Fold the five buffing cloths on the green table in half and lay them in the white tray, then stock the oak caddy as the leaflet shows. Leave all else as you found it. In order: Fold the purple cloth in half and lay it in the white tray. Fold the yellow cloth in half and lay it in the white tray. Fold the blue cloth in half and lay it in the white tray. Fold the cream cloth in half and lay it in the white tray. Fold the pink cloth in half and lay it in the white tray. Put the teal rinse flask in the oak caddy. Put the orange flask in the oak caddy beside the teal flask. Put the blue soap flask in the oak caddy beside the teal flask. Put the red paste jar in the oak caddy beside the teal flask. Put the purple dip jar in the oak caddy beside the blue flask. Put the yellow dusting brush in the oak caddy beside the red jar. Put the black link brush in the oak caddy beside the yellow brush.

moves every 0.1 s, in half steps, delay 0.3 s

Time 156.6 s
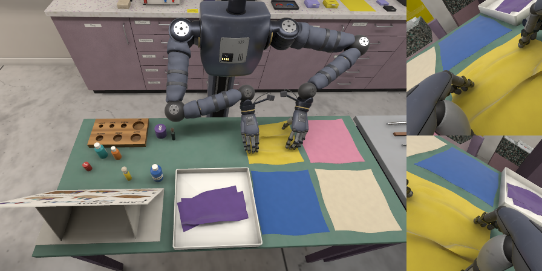C553 R569701394520598492501492400096t516489623i521602626m504606626r487607622l472604603e480671410 L608701400481598494505507600096t515510623i521396625m503394625r487393622l472396602e680629474

R502502517t499497499 L500502508498500502500
R502502517t499497499 L500502510
R500502516 L500504510
R500502516 L500504508500500500500
R500502516 L500506510t502504499
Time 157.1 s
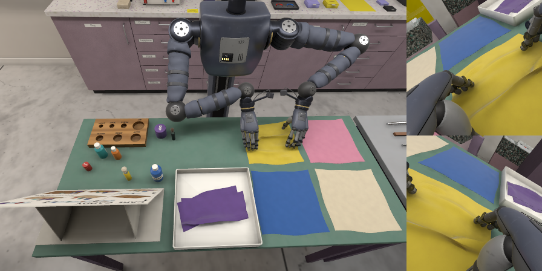C553 R569701398520598492501492400096t515488623i521602626m504606626r487607622l472604603e481673411 L608701402480598493505508600095t515505624i521396625m503394625r487393622l472396602e680629475

R500502516 L500504510
R500500516 L500504510
R500500516 L500504508498502500500
R501502513 L500504508
R502502509
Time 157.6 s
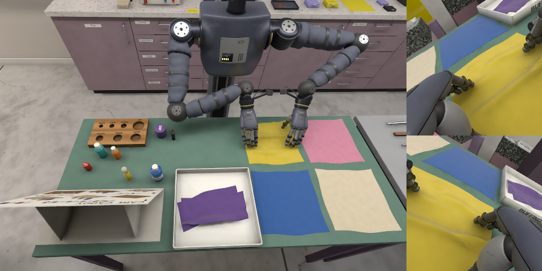C553 R569701402520598492501492400096t515487623i521602626m504606626r487607622l472604603e482674412 L608701404480598494506508600094t517503624i521396625m503394625r487393622l472396602e680628477

R501502506t500499500
L501504504
Lt500505499
hold
Lt499504499
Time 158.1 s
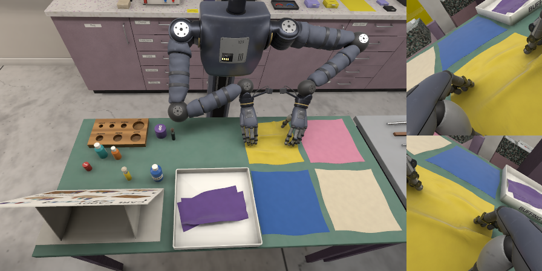C553 R569701405520598492501492400096t515487623i521602626m504606626r487607622l472604603e483675413 L608701405481598494507508599093t517503624i521396625m503394625r487393622l472396602e680628478

Rt500501500
hold
Lt499504500
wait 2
Lt499505499
Rt500502501
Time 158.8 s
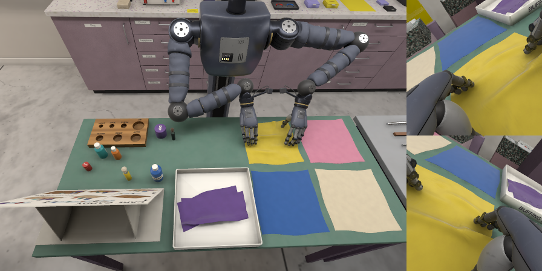C553 R569701405519598492501492400096t515486622i521602626m504606626r487607622l472604603e483675413 L608701405480598494507508599093t517502624i521396625m503394625r487393622l472396602e680628478

Rt500503501 Lt498505499
Rt500504501 Lt498505499
hold
Rt501504501
Rt501504501
Rt501505501
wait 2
Rt500502500
Lt498506498
hold
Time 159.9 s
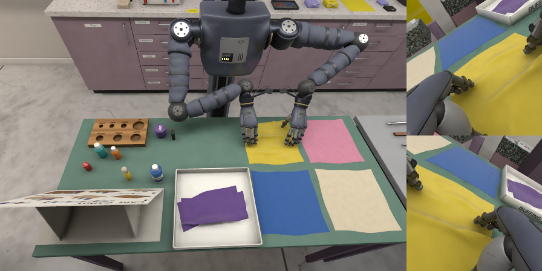C553 R569701405520598492501492400096t516491623i521602625m504606626r487607622l472604603e483675413 L608701405480598493507508599093t517502625i521396625m503394625r487393622l472396602e680628478

hold
Lt498505499
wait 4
Rt499502501
hold
R500498498500500500500 L502502500500496500500
R503496495502500500500t499502500e502490492 L504498501502494500500
R504494493504500501500t499501500 L504494499504494501500
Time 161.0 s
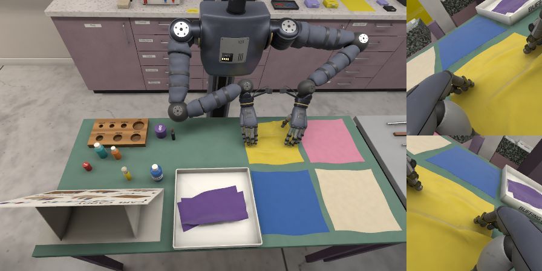C553 R569701405520598492501492400096t516491623i521602625m504606626r487607622l472604603e483675413 L608701405480598493507508599094t516504624i521396625m503394625r487393622l472396602e680628478

R503490495504500501500t500497500 L503490497504494499500t500504500
R501490494504500499500t500495500 L502490498504494499500t500504500
R501492494504500499500 L502492500504494499500t500504500
R501494496 L500496500502494500500
L498498500
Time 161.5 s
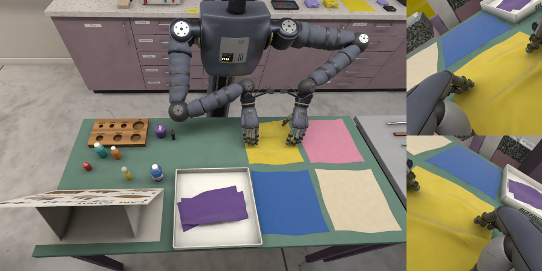C553 R570699404519598495501495400096t515490624i521602625m504606626r487607622l472604603e484673412 L609699405481598496501505600096t515509623i521396625m503394625r487393622l472396602e680628477

L500500500500500500500
R500500500
hold
R500502500
Re495492503 Le499492494
Re492486507 L500502500e498484489
Re492480508 Le499480487
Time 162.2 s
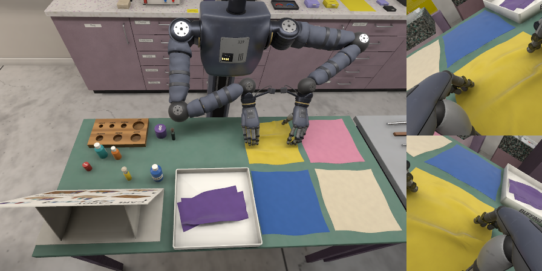C553 R570698403519598496501496400096t515488623i521602625m504606626r487607622l472604603e484673411 L609699405481598497499503600096t514512623i521396625m503394625r487393622l472396602e680628477

Re490478508 Le499480487
R498502500e490476510 L500500500e497478487
Re492476510 Le497478487
Re492476508 Le497478487
R500500500e494480507 L500500500e498482489
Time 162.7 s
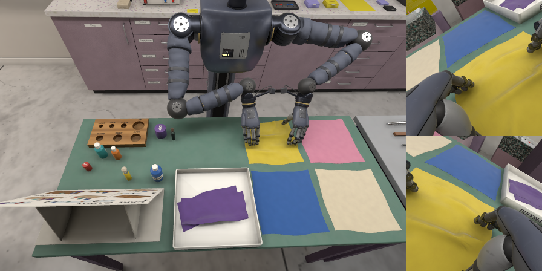C553 R570698403519598496501496400096t515488623i521602625m504606626r487607622l472604603e483669413 L609699405481598497499503600096t514512623i521396625m503394625r487393622l472396602e680623475

Re497486505 L500498500e498486491
R500498500 Le498494498
hold
hold
hold
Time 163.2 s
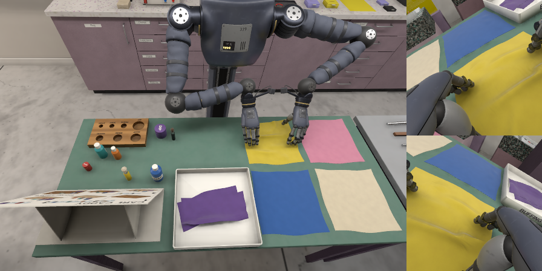C553 R570699403519598497501496400096t515488623i521602625m504606626r487607622l472604603e481663415 L609699405481598497499503600096t514512623i521396625m503394625r487393622l472396602e679618472

hold
R500502500 L500504500
R500506500502498500500 L500508500502500498500
R498510500504498501500 L500508500
R498508500 L500508500502500500500
R498508500502500498500 L498508500502500500500
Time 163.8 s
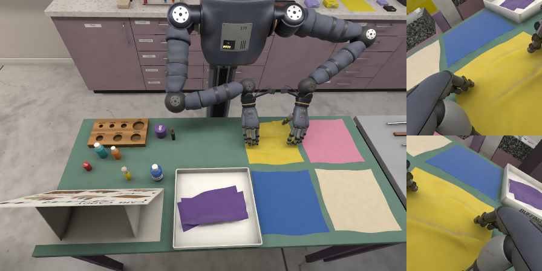C553 R570699403519598496501496400096t515488623i521602625m504606626r487607622l472604603e481662415 L609699405481598496498503600096t514512623i521396625m503394625r487393622l472396602e679618472

R500508500504500499500 L500508500
L500504500502500500500
hold
hold
L500502502m501501501
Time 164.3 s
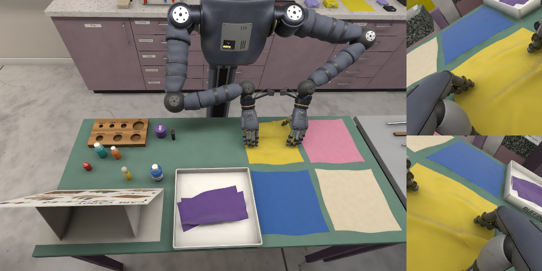C553 R570701403520598499502499400096t515488623i521602625m504606626r487607622l472604603e480663416 L609701405481598498499501600096t514512623i521396625m503394625r487393622l472396602e679619470

R500502502 L501502506
R499502506m500500499 L500502508
R500502508 L500502510m500503501
R500502508 L499502512
R500502508 L499502514m499505501
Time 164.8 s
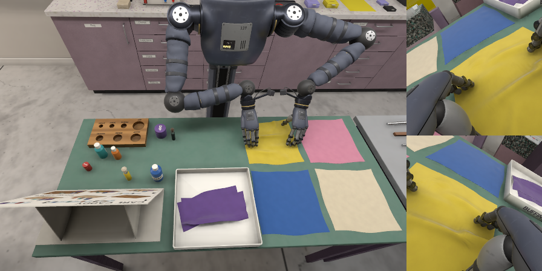C553 R570701403519598500502499400096t515488623i521602625m504607625r487607622l472604603e480663416 L609701405481598499498501600096t515512623i521396625m505391625r487393622l472396602e679619471

R500500510m500498501 L499502514
R500500510 L499502514m499506501
R500500508m500497501 L499502514
R500500508m500496501 L501502513m500506501
R500502508 L501502513m500506501
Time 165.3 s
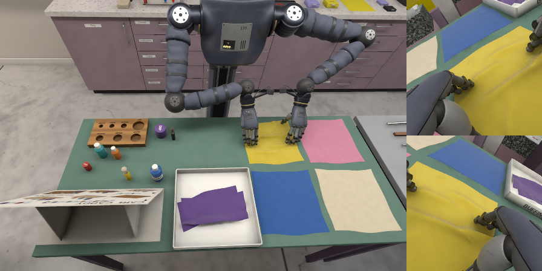C553 R570701405519598500502499400096t515488623i521602625m504608624r487607622l472604603e480664417 L609701408481598498499501600096t515512623i521396625m504391625r487393622l472396602e679618472

R500502508m500496501 L499502514m500506501
R500502508m500495502 L499502514
R500500508 L499502514m500506501
R500500510m499494502 L501502513
R500502510m499493501 L501502513m499505501
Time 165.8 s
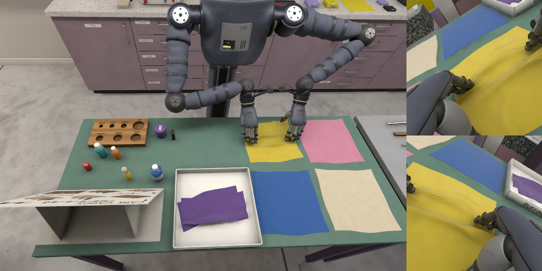C553 R570701407519598500502499400096t515488623i521603625m504609625r487607622l472604603e481665417 L609701411481598498499501600096t515512623i521396625m504394625r487393622l472396602e680618474

R500502508 L499504512
Lm499504501
L501502506
R500502502
hold
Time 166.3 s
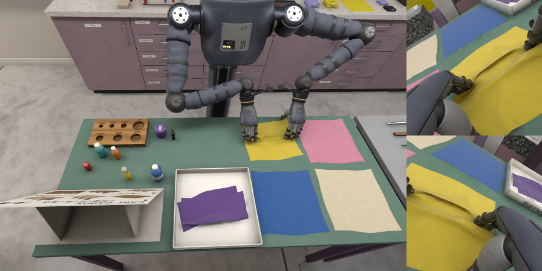C553 R570701409519598499502499400096t515488623i521603625m504607625r487607622l472604603e481665418 L609701414481598498499502600096t515512623i521396625m504393625r487393622l472396602e680617476

hold
R498502502498498502500t500502501i500501500m499492501r500498500l500499500 L498502500498496500500i500501500m500503500r500503500l500502501
R498500500494496501500t500504501i500499500m500493500r500496500l500498501 L497502497494494499500t501493502i500504501r500507500l500505503
R499500496496496499500t500507502m500499500r500494500l500496502 L495500495t501480504i500509502m500505500
R499500494t500516503i500493502m500499500r500493500l500496503 L497498493t501463504i499516503m500511501r500505500l500504502
R499498494t500525502i499487502m500496500r500494500l500496503 L500498492t501457501i499519501m500513501r500504500l500503502
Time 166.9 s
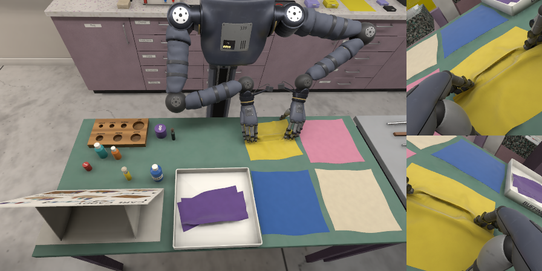C553 R569701409519598499503498400096t515488623i521603625m504605626r487606622l472603603e481665418 L609701414481598497498502600096t515512623i521397625m504395625r487394622l472396603e680617476

R499498494t500501500i500496500m500496500r500497500l500499501 L502502492t501464498i500514499m500510500r500504500l500503501
R500500492t500493498m500496499l500499501 L502504492t501475496i500508498m500506499r500504500l500503501
R500502490t500501500i500501500m500498500r500497500l500497501 L502504490t501485495i500506497m500508499r500504500l500502501
R500500492t501524499i500490501m500494500 L502500492t500503499i500500498m500504500
R499498496t502541495i499480501m500489500r500496500l500497501 L499500496t499510500i501502498m500512500r500516500l500510502
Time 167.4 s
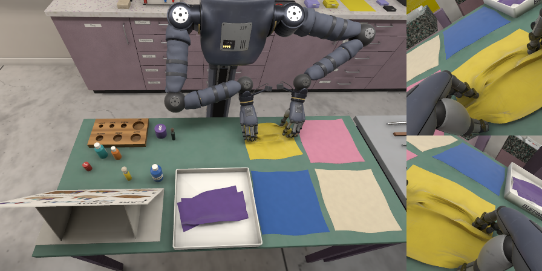C553 R569701408519598497505496400072t515508626i521592627m504598626r487597622l472598606e480665418 L608701413481598496496503600043t516473627i520423629m504409626r487403622l472403606e680618475

R499500496t502536494i500482500 L499500496t498525501i501492499m500505500r500512500l500510502
R501500494t499482499i500504498m500498500r500496500l500498501e501492494 L499500494t499516501i501498500m500509500r500514500l500511501
R502500492t498466502l500498501 L499500494t499518500i500490500m500497500r500499500l500499500
R501500494t498482502i500499499m500490500r500485500l500488503 L499500494t500508500i500497500m500499500r500501500l500499500
R499500496t499493500i500500499m500497500r500495500l500495502 L501500496t500514500i500491500m500491500r500492500l500494500
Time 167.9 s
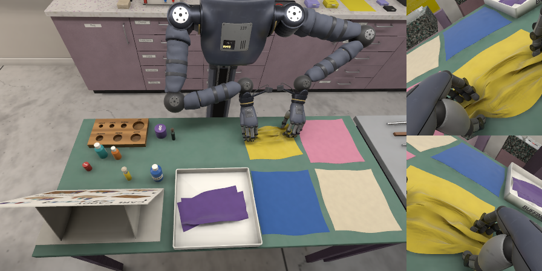C553 R569701407519598497505496400032t517535622i520578627m504587625r487593622l472594607e479664417 L608701411482598495496504600034t516472624i521426626m504420625r487417622l472415610e679619474

R499500496t500501500i500499500m500498500l500497501 L501500496t500508500i500498500m500497500r500498500l500499500
R499500494t501511498i500495499m500497499r500495500l500493499 L501500494t500508500i500498500m500497500r500497500l500499499
R501500494498500500500t501523497i500487499m500492499r500492500 L499500494498500500500t500499500i500502500m500502500r500502500l500503499
R501500494t502533492i500482497m500489498 L499500494t500485499i500505499m500504499r500505500l500504500
R501498496t501521495i500487498m500491499r500493500l500494500 L501500494t502469496i499513499m500508499l500504500
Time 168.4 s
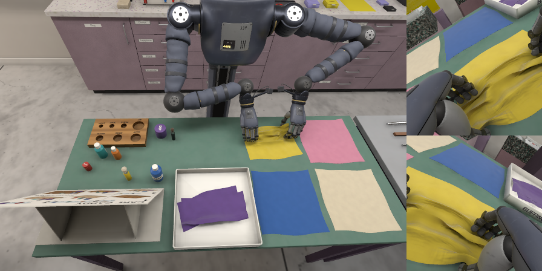C553 R569701405519598497505496400059t515509625i521583625m504584625r487584622l472587610e479663416 L608701410481598496496504600061t515492625i521416626m504416625r487415622l472413610e679619473

R499498496t500506499m500493500r500491500l500491500 L502500492t503457489i499520497m500511498r500504500l500504500
R499500494t499496503i500499501r500492500 L499498494498500502500t503467490i499519497m500513498r500508500l500508500
R499500494498500500500t499491504i500503502m500499501r500497500l500498500 L499498496t498517503i501494501m500499501r500502500l500502500
R499500496t499487503i500507502m500503501r500503500l500503500 L501500496t497526508i501490502m500498502r500503500l500502500
R501500496t499485503i500508502m500504501r500506500l500506500 L499500494t497528507i501489502
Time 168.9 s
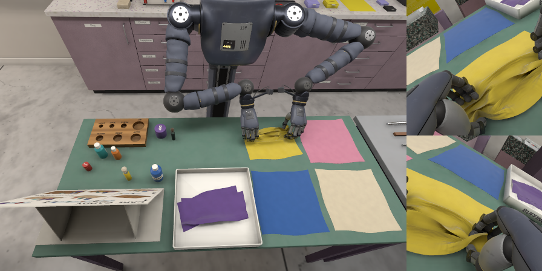C553 R569701403520598496505495400013t517540619i521565623m504571624r487573622l472574609e479663416 L609701408482598495496505600025t517466621i520429625m504424624r487420622l472419609e679619472

R501500494t500490502i500504501m500501501r500503500l500502500 L499500494498500500500t499507501i500500501m500502500r500504500l500503500
R501498494498500500500 L501500494t500499500i500502500
R499498494t500502500i500497500m500497500r500496500l500497500 L501500496498500500500t501495500i500504500m500504500r500505500l500504500
R499500494498500502500t500509499i500495499m500498499r500493500l500493500 L499500496t501491499i500504499m500502500r500505500l500506500
Rt501516497i500492498m500497499r500493500 L499500496498500500500t502480495i500510498m500505499r500505500
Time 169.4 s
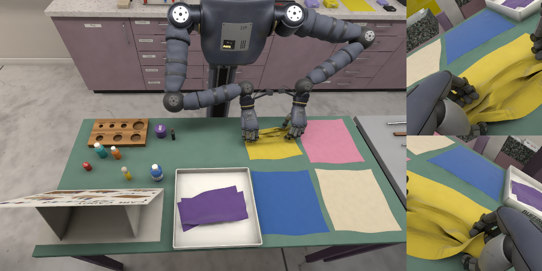C553 R570701402520598496505495400035t515523624i521573626m504573625r487573622l472575609e479662416 L608701407481598493496506600040t514481624i521426626m504426625r487426622l472423609e679619472

R501500496498500500500t502525493i500487497m500494498r500495500l501495500 L499500494t500499500i500503500m500503500
R501500494496500499500t503526490i500486496m500493498r500497500l501497500 L499500496498500500500t500496500i500503500m500502500r500504500l500504500
Rt501515494i500491497r500497500l500497500 Lt501488496i499508498m500505499r500504500l500505500
Rt500504499i500495499m500497500r500497500l500497500 L500500500t502476491i499513496m500508498
R498502500t499498501i500498500m500499500r500497500l500497500 Lt501484494i500509497r500503500l501504500
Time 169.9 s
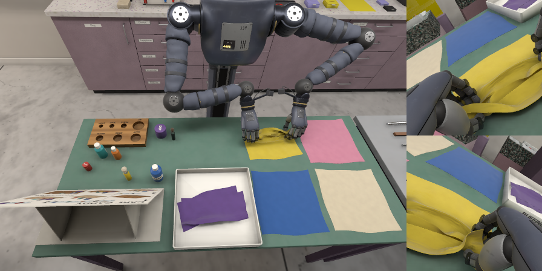C553 R570701400519598494505493400014t516537622i521564624m504568625r487566622l472568609e479662415 L609701405481598492496508600018t516466622i521435624m504432625r487433622l472430609e679620471

Rt499496502i500499500 Lt500499501i500502500m500503500r500503500l501503500
Rt499495502i500499500m500499500r500498500l500498500 Lt499505503i500500501m500500501r500504500l500503500
Rt499495502i500501501m500500501 Lt499507503i500499501l500503500
Rt499495502i500502501 Lt499507503r500503500l500503500
Rt499496502r500499500l500499500 Lt499505502i500499501
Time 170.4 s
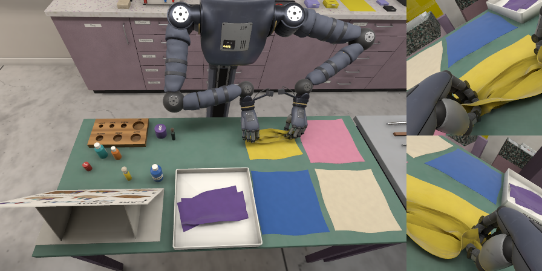C553 R570701400520598492505491400006t517541621i521561624m504565624r487562622l473563609e479662415 L609701405481598491496508600000t517455619i521442623m504438624r487438622l473437609e679620471

Rr500499500 Lt499504502i500498501
Rl500499500 Lt500503501i500499501r500501500l500501500
Rt500492500i500505500m500502500r500508500l500508500 Lr500501500
Rr500508500 Lr500502500l500501500
Rt500494500 Lt500501500
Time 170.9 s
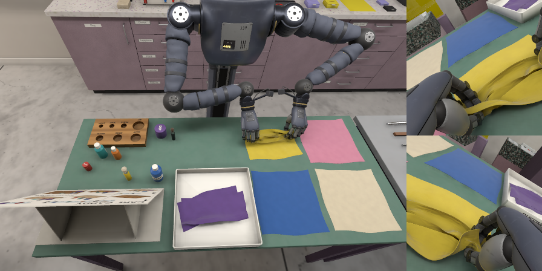C553 R570701400519598492505491400014t515535624i521562625m504565625r487560622l472562609e479662415 L609701405482598491496508600009t515463623i521440625m504438624r487442622l473440609e679620471

Lt500501500
hold
Lt500501501m500500501
R500498500 L500498500
R500494500 L500494500i500499500
R500490498502500500500 L500490498t500501500r500499500l500499500
R500490498 L500490498t500503500i500497500m500498500r500495500l500495500
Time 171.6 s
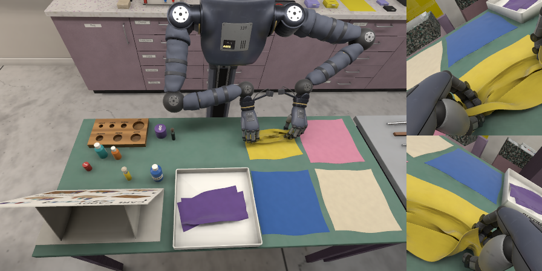C553 R570701400519598492505491400025t515527624i521567625m504567625r487567622l472570609e479662415 L609701405482598491496508600012t515466624i521440625m504438625r487444622l472441609e679620471

R500492498 L500492498t500506500i500495500m500496500r500491499l500492500
R498492498 L500492498502498500500t500506500i500495500m500495500r500491499l500492500
R498490498t500499500m500501500 L500492500i500496500r500493500l500493500
R498490498502500500500 L500492500
L500492500
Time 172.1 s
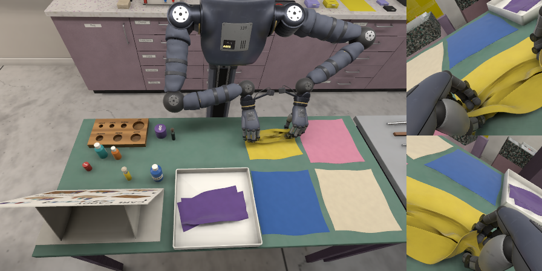C553 R570699399519598493505492400025t515527624i521567625m504567625r487567622l472570609e479661415 L609699404481598491496508600018t515470624i521437625m504436625r487439622l472437609e679619472

R500498500
hold
hold
R500498500t500504500i500497500m500496500r500495500l500495500 Lt500494500i500504500m500505500r500505500l500505500
L500498502
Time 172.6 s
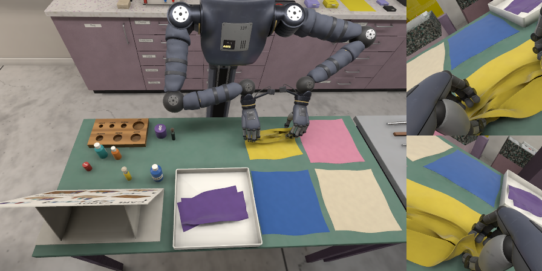C553 R570697399519598494505493400026t515526624i521567625m504568625r487567622l472570609e479661414 L609697404481598492495507600026t515473624i521433625m504433626r487433622l472430609e679618472

Rt500504500m500496500r500494500l500495500 L499498504i500504500m500506500r500505500l500505500
R500498500t500504500i500497500m500496500r500494500l500495500 L499498504t500495500i500504500m500506500r500506500l500505500
Rm500496500r500494500l500495500 L499498504t500496500i500504500m500506500r500505500l500506500
R500498498t500503500i500497500m500496500r500494500l500495500 L499498504t500496500i500504500m500506500r500506500l500506500
Rt500504500i500497500m500495500r500494500l501495500 L499498504t500496500i500504500m500506500r500506500l500506500
Ri500497500m500495500r500494500l501495500 L499496504t500496500i500504500m500506500r500506500l500506500
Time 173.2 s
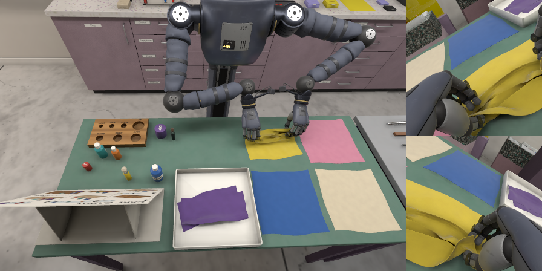C553 R570696399519598494505493400016t515531624i521563625m504562625r487560622l472562609e479661414 L609697405481598492495507600012t515466624i521438625m504440626r487440622l472437609e679618473

Rt500504500i500497500m500495500r500494500l500495500 Lt500495500i500505500m500506499r500506500l501506500
R498498500t500504500i500497500m500495500r500494500l500495500 L500498502t500495500i500505500m500506499r500506500l501506500
Rt500504500i500497500m500495500l500495500 L500498502t500495500i500505500m500505500r500505500l501505500
Rt500504500i500496500m500495500l500495500 Lt500494500i500505500
R500500500t500504500m500495500 Lt500493499i500506499
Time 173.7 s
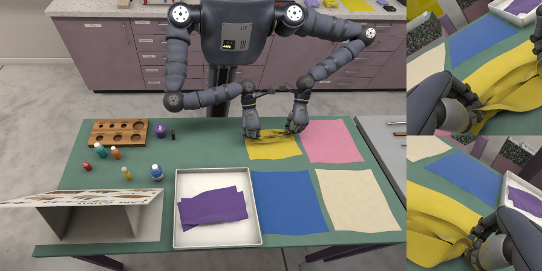C553 R570696399519598494505493400005t515536624i521559625m504555625r487550622l472555609e480661414 L609696406481598492495507600000t515460625i521445625m504449625r487449622l472447610e679618473

Rt500504500i500496500m500495500 Lt500495499
Rt500505500i500496500 Lt501480493i499512496m501507496
Rt500506500i500495500 Lt503465485i498519492m501511494
Ri500494499 Lt505455476i497524488m501514492
Ri500493499
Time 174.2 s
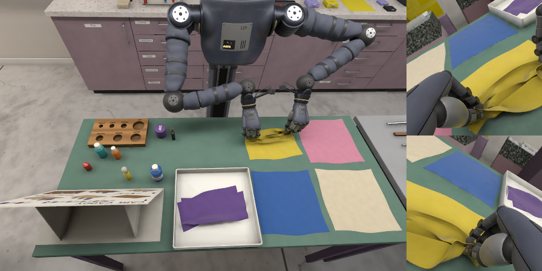C553 R570696398519598494505493400000t515541625i521555625m504548626r487547622l472549609e479661414 L609696406481598492495507600000t516460626i521448626m504450627r487453622l473451609e680618474

Rt500511497i499492498m501498499 Lm502511493
Rt502526489i498485494m501494496
Rt504539480i497477490m501490494
Rt505543476i497475488m501489493
Rt505540477m501490494
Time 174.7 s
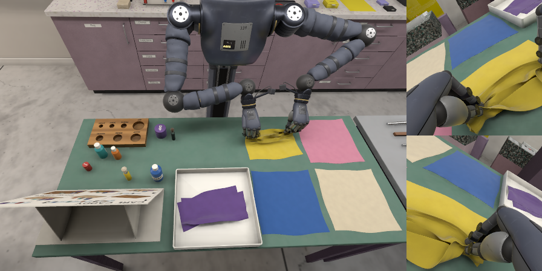C553 R570696398519598494505493400000t515542626i522553626m504547626r487547622l472549609e479661414 L609696406481598492495507600000t517454625i523447626m505453626r487453622l473451609e680618474

R500498500 L500498500
R500494502t506538478e501494494 L500496500
R499488504 L500490500
R499482506 L500482500502500500500
R498478508502500498500 L500478500
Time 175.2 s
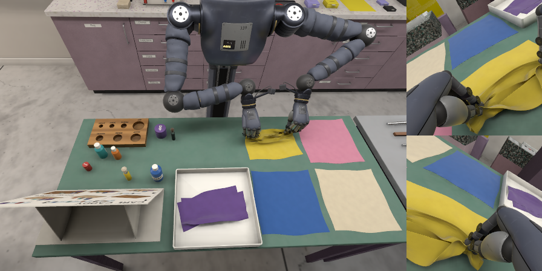C553 R570696398519598494505493400000t514549624i522552626m503545624r487547622l472549609e479661414 L609696406481598492495507600000t516453625i523447627m503454625r487453622l473451609e680618474

R498474508 L500474498
R497472505502500500500 L499472496t504462478
R497472503 L499472496502500500500
R500472502 L501474496
R500472500e506486489 L501472496
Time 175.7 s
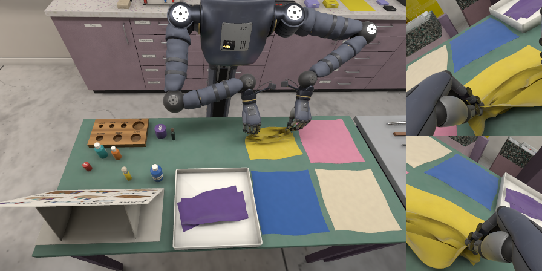C553 R569690400520598495505494400000t514549624i522552626m503545624r487547622l472549609e480659413 L609690406481598493495506600000t516453625i523447627m503454625r487453622l473451609e680616475

R500472500502500500500 L499472494
R498472498 L500472492502500498500
R498472498 L501472488
R499472496 L501472488
R497474495502500500500 L501474488
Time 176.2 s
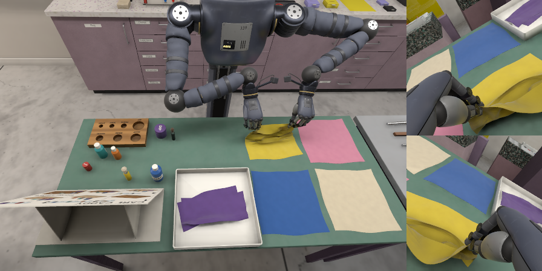C553 R569682401519598496505495400000t514549624i522552626m503545624r487547622l472549609e481656410 L609683404481598494495505600000t516453625i523447627m503454625r487453622l473451609e680613477

R497476493 L501478488
R499484496 L500482490
R499490496 L501488494502500500500
R498494498 L501494496
hold
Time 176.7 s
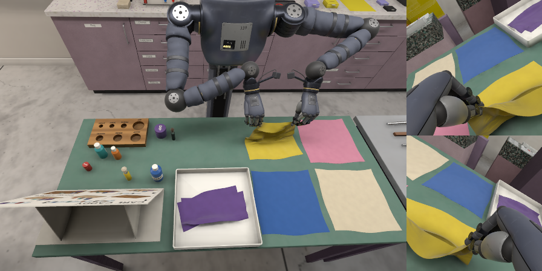C553 R568675399519598497505496400000t514549624i522552626m503545624r487547622l472549609e482654409 L609676401482598495495504600000t516453625i523447627m503454625r487453622l473451609e680612476

hold
R500500500
hold
R500498500
R498494498 L500496498
R499490494 L503490495
R498482489 L507480487
R497472485e499478485 L508472483
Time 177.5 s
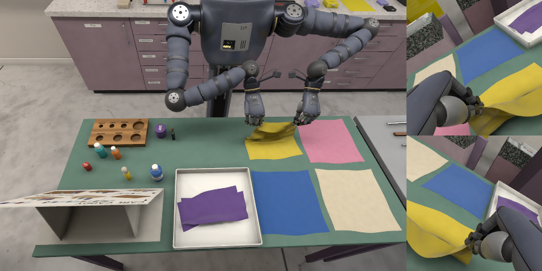C553 R568674399519598497505496400000t514549624i522552626m503545624r487547622l472549609e483653408 L609675400481598496495503600000t516453625i523447627m503454625r487453622l473451609e680612476

R494466480e495462476 L506466481
R493462476e491450474 L507462479
R495460476e489444473 L505460479
R495460478e489444475 L501460478
R492462480e489444477 L498462479
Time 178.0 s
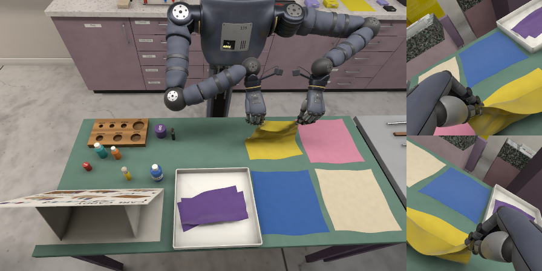C553 R568668395519598497505496400000t514549624i522552626m503545624r487547622l472549609e482648405 L611669397481598496495503600000t516453625i523447627m503454625r487453622l473451609e680611476

R493462478e486440479 L498462479e498490481
R490460479e485440482 L494460482
R488458481e484448488 L490458481
R485458482e483458492 L487458485
R483456484e485466495 L483456484
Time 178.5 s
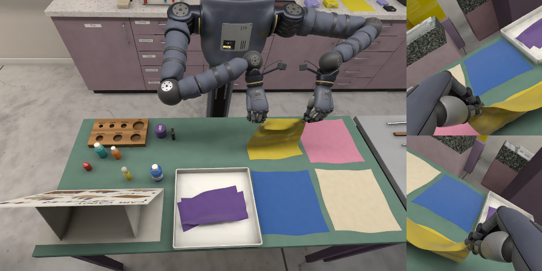C553 R566658389519598497505496400000t514549624i522552626m503545624r487547622l472549609e479632398 L611658391481598496495503600000t516453625i523447627m503454625r487453622l473451609e680610472

R478456487 L481456486
R474458486 L478458487
R472462486 L476462487
R470468487 L474468486
R470476487 L473476484
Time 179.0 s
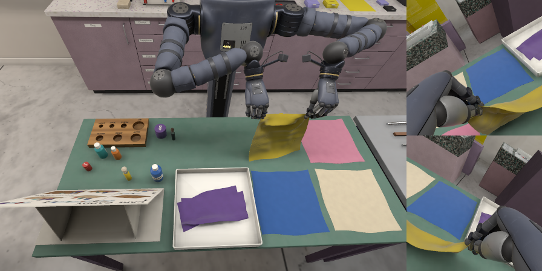C553 R562646385519598497505496400000t514549624i522552626m503545624r487547622l472549609e474622396 L607646387482598496495503600000t516453625i523447627m503454625r487453622l473451609e679607464

R468484485 L473484484
R467490484 L468490485
R463494484 L464494486
R456496486 L458496487
R452496487 L454496486
